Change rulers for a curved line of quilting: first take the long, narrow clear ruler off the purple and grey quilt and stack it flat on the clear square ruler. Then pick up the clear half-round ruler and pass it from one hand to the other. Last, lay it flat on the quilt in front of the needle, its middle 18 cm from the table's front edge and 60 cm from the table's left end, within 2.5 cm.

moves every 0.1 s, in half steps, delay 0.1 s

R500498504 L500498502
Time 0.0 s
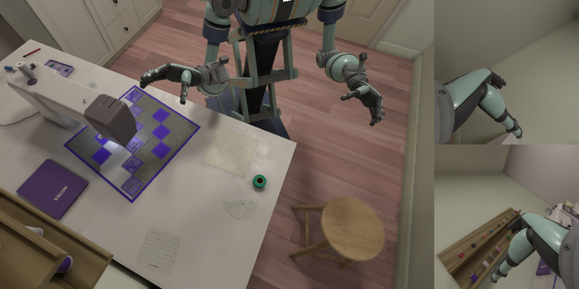C562 R466612351468485407412468535096t515488623i521606624m504606625r487607622e488691437 L619642359431487429428501570096t515512623i521394624m504394625r487393622e641692481

Rm500498500
Ri498500500m500481499r500489501
Ri496500500m500456485r500458494
Ri495500500m502444462r502436467
Rm502458456r503448447
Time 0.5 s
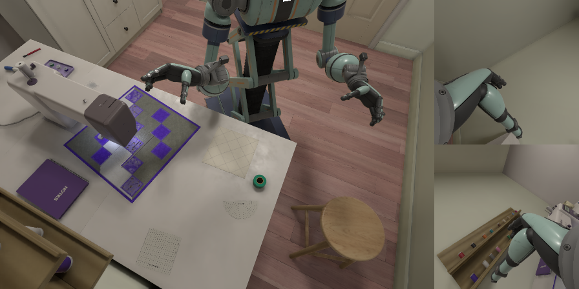C562 R466612351468485406412468535087t515488623i518605624m504574618r487579621e488691437 L619642359431487429428501570096t515512623i521394624m504394625r487393622e641692481

Ri498500500m502481468r502476456
Rr501496478
Rm500499493r500499493
Rm500500495r500500495
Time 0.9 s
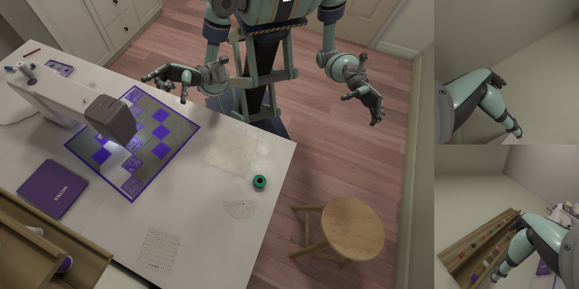C562 R466612351468485406412468535072t515488623i516605624m506543579r490540571e488691437 L619642359431487429428501570096t515512623i521394624m504394625r487393622e641692481

R498506502502500498500r500501496
R496516500508502493500
R494530500517504487500
R492542500521506483500
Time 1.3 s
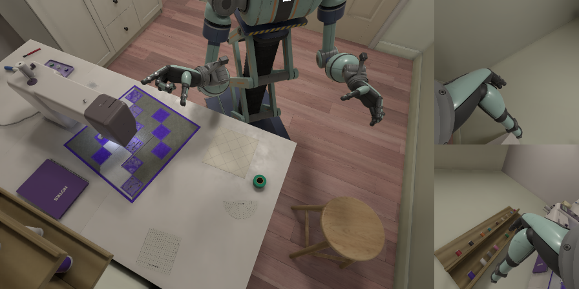C562 R465615350466490406411469535072t515488623i516605624m506544574r490540566e489691437 L619642359431487429428501570096t515512623i521394624m504394625r487393622e641692481

R490552497525506482500e511498487
R488556497527506480500e491492483
R488558497529506478500e501492480
R488558497529508478500e523494477
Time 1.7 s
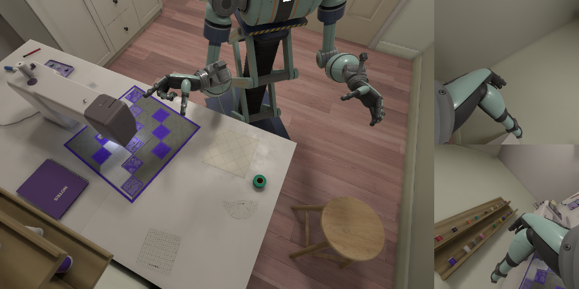C562 R463627350463512408409475534072t515488623i516605624m506544574r490540566e491691436 L619642359431487429428501570096t515512623i521394624m504394625r487393622e641692481

R488556495529508478500e514492475
R488556495529506478500e494490472
R486556495529506478500e500490472
R486558495529506478500e516492471
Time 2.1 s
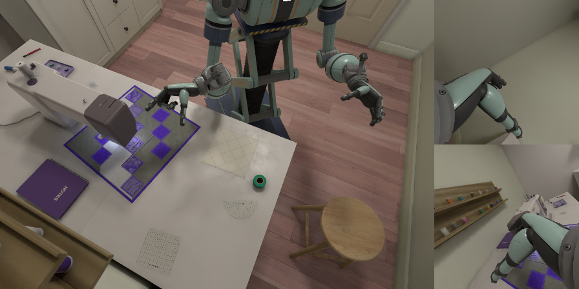C562 R461640349462537415407483534072t515488623i516605624m506544574r490540566e491690433 L619642359431487429428501570096t515512623i521394624m504394625r487393622e641692481

R488558495529508478500e524490471
R488558495529508480500
R488558493529506480500
R486558493529506478500
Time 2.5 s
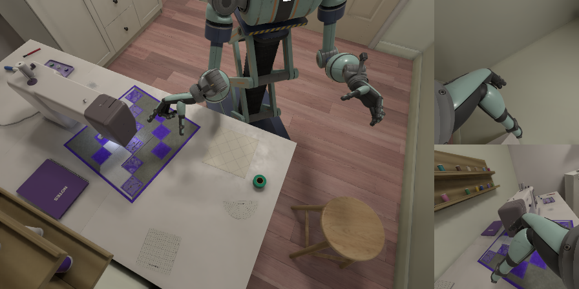C562 R459654348465560428407490536072t515488623i516605624m506544574r490540566e494689429 L620642359431487429428501570096t515512623i521394624m504394625r487393622e641692481

R486556495529506478500
R486556495527508478500
R488556495527508480500
R488552493525506482500
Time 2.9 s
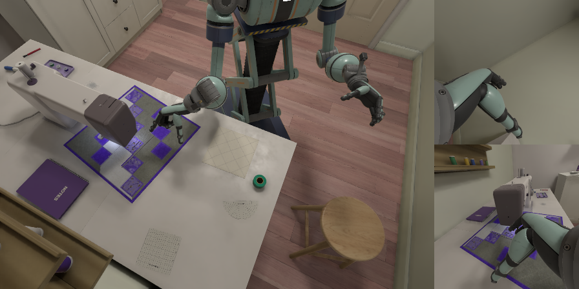C562 R456667347473578444408497539072t515488623i516605624m506544574r490540566e498687424 L619642359431487429428501570096t515512623i521394624m504394625r487393622e641692481

R490542495521504483500
R492530498515504487500
R494516500508502493500
R498506502
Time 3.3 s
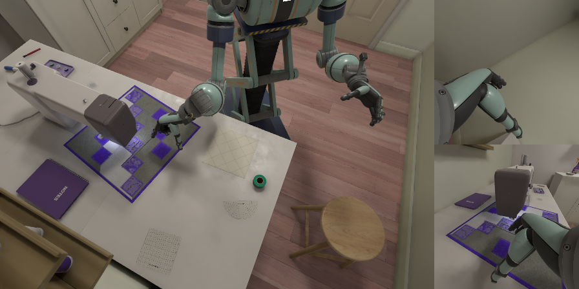C562 R455676346481588456409501542072t515488623i516605624m506544574r490540566e499685420 L619642359431487429428501570096t515512623i521394624m504394625r487393622e641692481

hold
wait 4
R498498504
hold
R498498504
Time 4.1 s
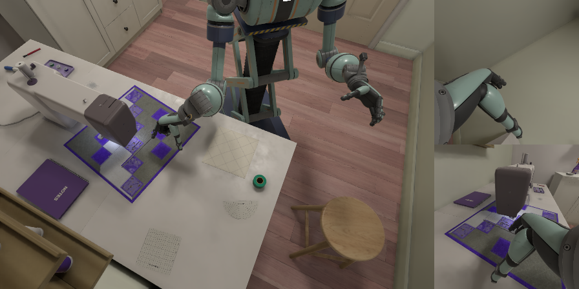C562 R455676346481588457409501542072t515488623i516605624m506544574r490540566e499685420 L619642359431487429428501570096t515512623i521394624m504394625r487393622e641692481

hold
hold
R486508505
R469520508
R457528511 L498498504
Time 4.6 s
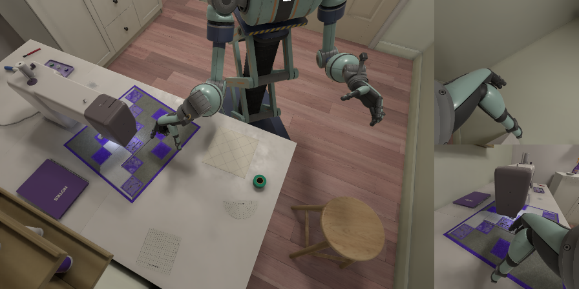C562 R453678346481588457409501542072t515488623i516605624m506544574r490540566e499685420 L620642359431487429428501570096t515512623i521394624m504394625r487393622e641692481

R453530511
R455532511
R459532510
R472532506
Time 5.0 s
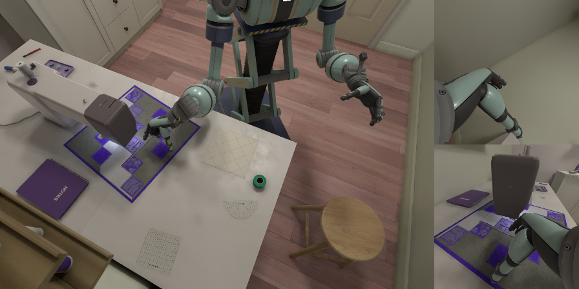C562 R444684348481588457409501542072t515488623i516605624m506544574r490540566e495687424 L619642359431487429428501570096t515512623i521394624m504394625r487393622e641692481

R482530505
R492526504
R498520504
hold
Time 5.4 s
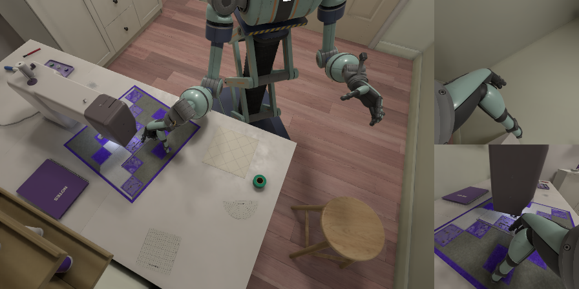C562 R440691349481588457409501542072t515488623i516606624m506544574r490540566e494688428 L619642359431487429428501570096t515512623i521394624m504394625r487393622e641692481

Ri499500500
R500504502
hold
R502502502i498499500
R516502505
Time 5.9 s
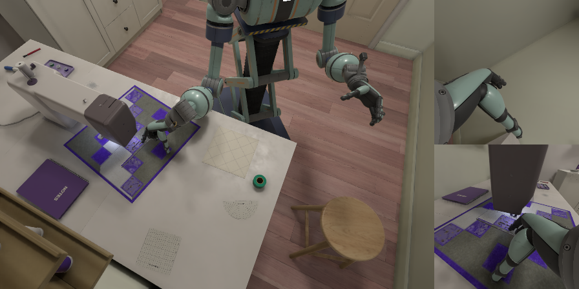C562 R440691349480588457409500542072t515488623i516606624m506544574r490540566e495689428 L619642359431487429428501570096t515512623i521394624m504394625r487393622e641692481

R534502508
R553502511
R565502514i498496501e534506502
R569502514e536504504
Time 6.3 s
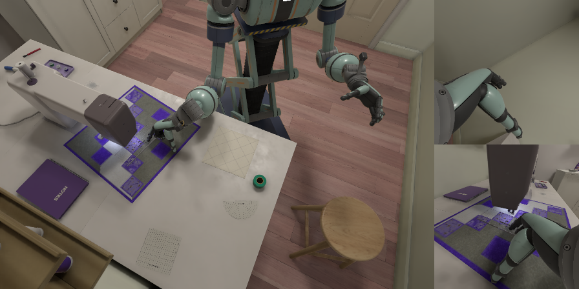C562 R448691350480588457409500542073t515488623i516608623m506544574r490540566e498690430 L619642359431487429428501570096t515512623i521394624m504394625r487393622e641692481

R569502514i498495502e538502504
R569502514
R569502514i498494502
R561502514500500498500
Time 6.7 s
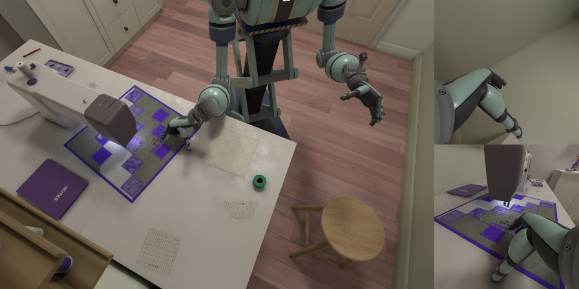C562 R462691353480588457409500542073t515488623i516608623m506544574r490540566e505691433 L619642359431487429428501570096t515512623i521394624m504394625r487393622e641692481

R549500511t500502501
R528486508t500505501i499494502
R506470504498502498500t500504501
R476468505492506504500t500504501i500496501
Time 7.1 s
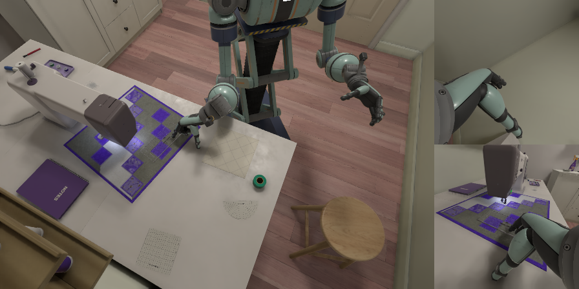C562 R471689355480588457409500542067t515491624i515603625m506544574r490540566e511692434 L619642359431487429428501570096t515512623i521394624m504394625r487393622e641692481

R451480509486512507500t500503501i501496501e476500493
R437494512483516511500t500506501i501496501m500500499r500500499
R431500512481518513500t500501500i500499500m501500500r501500500
R433504510481518513500i500499500r500500501
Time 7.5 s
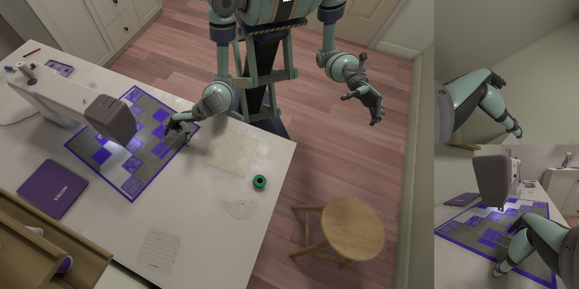C562 R460686356471582451413499550060t515496625i515598626m506544574r490540566e507692434 L619642359431487429428501570096t515512623i521394624m504394625r487393622e641692481

R437504510481516511500t500503501i500495501m500500499r500500499
R449502509485514509500t500499500i500501500m499500500r499500500
R463500508490510507500t500504501i500497501m500500499r500500499
R482498505t500506501i500495501m500500497r500500497
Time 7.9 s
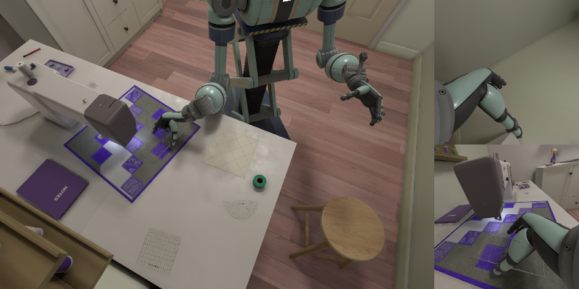C562 R448686357459573446420499559058t515497625i515596626m506544573r490540565e504693438 L619642359431487429428501570096t515512623i521394624m504394625r487393622e641692481

hold
R500500502m500500497r500500497
Rm500500497r500500497
Rm500500497
R500498502m500500497r500500497
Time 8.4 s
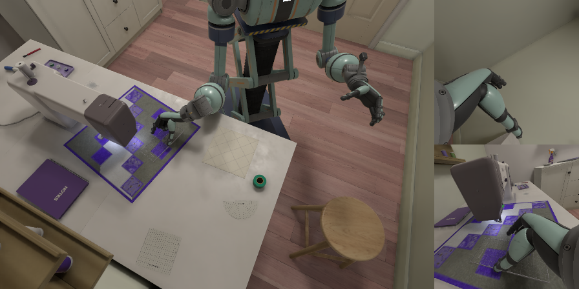C562 R446686357458572445420499560050t515503626i515590627m506544569r490540561e503693438 L619642359431487429428501570096t515512623i521394624m504394625r487393622e641692481

R502502504i500501500m500500499r500500499
R502512508t500495499i500505499m500500502r500500502
R501514510t500490498i500510498m500500506r500500506
R502508508t500489498i500510498m500500506
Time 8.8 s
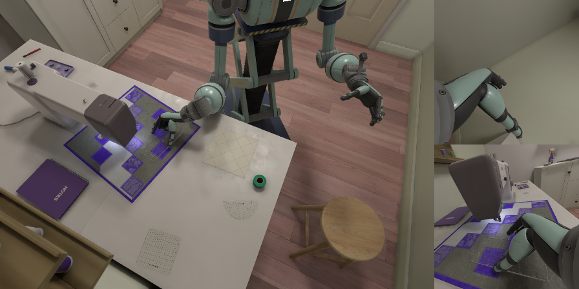C562 R446688358458572445420499560053t515501626i515593627m506544568r490540561e503694439 L619642359431487429428501570096t515512623i521394624m504394625r487393622e641692481

Rm500500505r500500504
Rm500500502
hold
R500502502498498500500t500504500i500498500e492498494
R500512500t500503501
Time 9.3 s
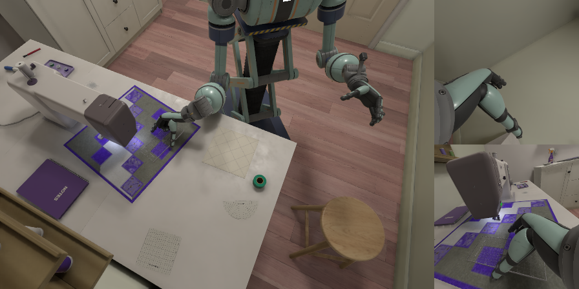C562 R447689358458572445420499560066t515491624i515601625m506543574r490540566e504694440 L619642359431487429428501570096t515512623i521394624m504394625r487393622e641692481

R500518500500498500500t500507502i500495502m500500498r500500498
R500520500t500502500i500503499m500500501r500500501
R500514502t499500500m500500501r500500501
R500506502t500504500i500499500m500500499r500500499
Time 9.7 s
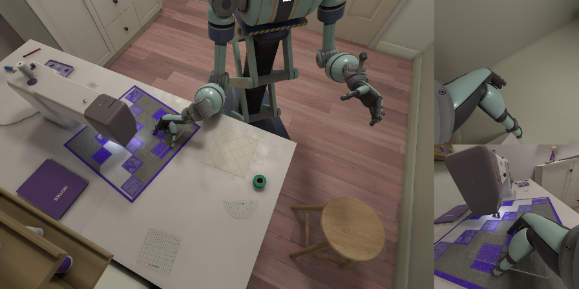C562 R447692358459572444419499559058t516497626i515596627m506543573r490540565e503694442 L619642359431487429428501570096t515512623i521394624m504394625r487393622e641692481

Rt499510501i500492502m500500497r500500497
hold
Rm500500497r500500497
Rm500500497r500500497
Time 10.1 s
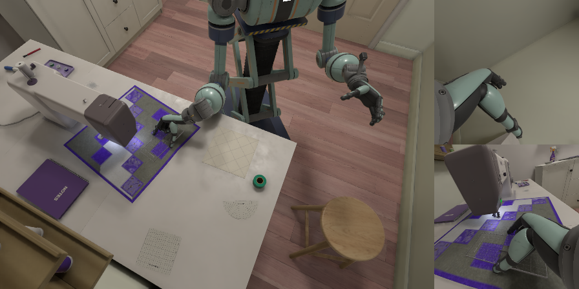C562 R447692358458572444419499559053t517501626i516595627m506543572r490540564e503695442 L619642359431487429428501570096t515512623i521394624m504394625r487393622e641692481

Ri499496500m500500497
Rm500500497r500500497
Rm500500497
Ri499496500m500500497r500501497
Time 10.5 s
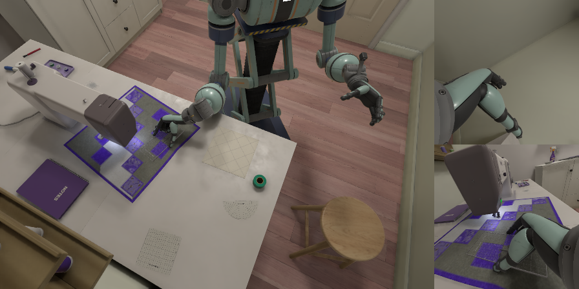C562 R447692358458572444419499559051t517502626i516592627m506544568r490540560e503695443 L619642359431487429428501570096t515512623i521394624m504394625r487393622e641692481

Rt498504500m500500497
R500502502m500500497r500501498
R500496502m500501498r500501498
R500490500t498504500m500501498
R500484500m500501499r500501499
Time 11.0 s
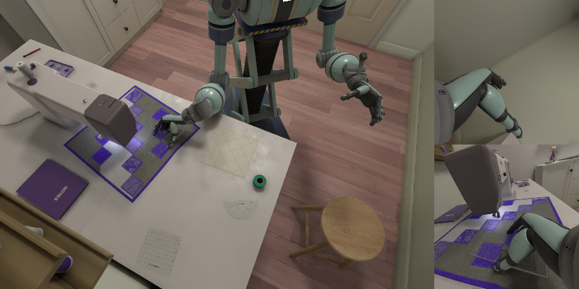C562 R447692358459572444419499559050t517503626i516592627m506544564r490542557e503695442 L619642359431487429428501570096t515512623i521394624m504394625r487393622e641692481

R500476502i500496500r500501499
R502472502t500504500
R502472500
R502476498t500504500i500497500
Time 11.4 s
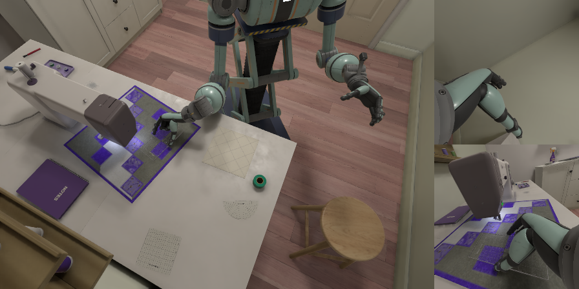C562 R447688358459572444419499559046t515505626i515589627m506545563r490543556e503694440 L619642359431487429428501570096t515512623i521394624m504394625r487393622e641692481

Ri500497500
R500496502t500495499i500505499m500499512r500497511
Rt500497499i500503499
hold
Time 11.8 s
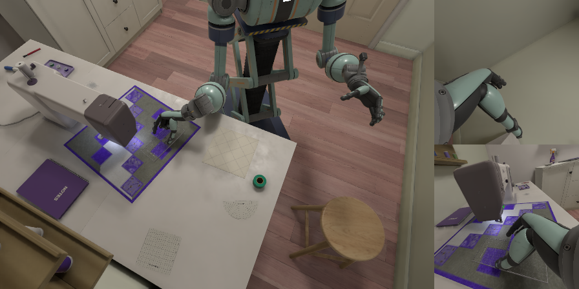C562 R448685357459572444419499559042t515508626i515587627m506544565r490542557e503693438 L619642359431487429428501570096t515512623i521394624m504394625r487393622e641692481

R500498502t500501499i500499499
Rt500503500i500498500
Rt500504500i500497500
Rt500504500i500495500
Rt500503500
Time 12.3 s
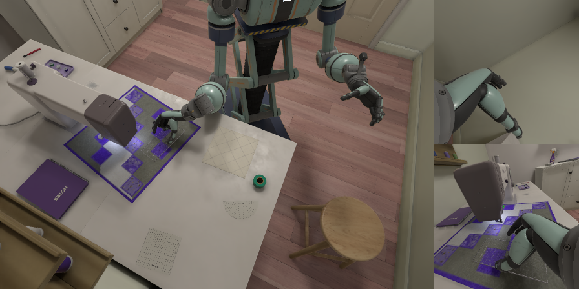C562 R448685357459572444419499559043t515508625i515588626m506544575r490540566e503693438 L619642359431487429428501570096t515512623i521394624m504394625r487393622e641692481

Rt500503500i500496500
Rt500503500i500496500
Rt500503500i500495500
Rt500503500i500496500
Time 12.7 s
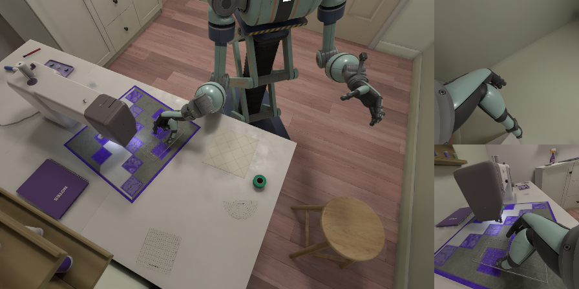C562 R448685357459572444419499559036t515512625i515582626m506544575r490540566e503693438 L619642359431487429428501570096t515512623i521394624m504394625r487393622e641692481

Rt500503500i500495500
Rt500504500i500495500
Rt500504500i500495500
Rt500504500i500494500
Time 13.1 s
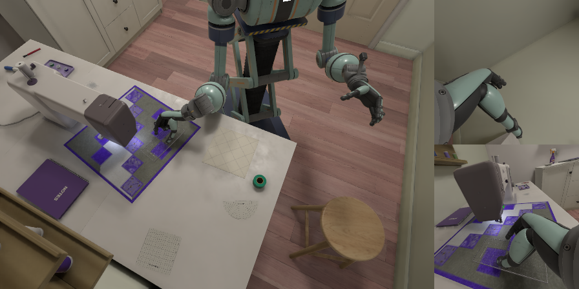C562 R448685357459572444419499559029t515516625i515576626m506544575r490540566e503693438 L619642359431487429428501570096t515512623i521394624m504394625r487393622e641692481

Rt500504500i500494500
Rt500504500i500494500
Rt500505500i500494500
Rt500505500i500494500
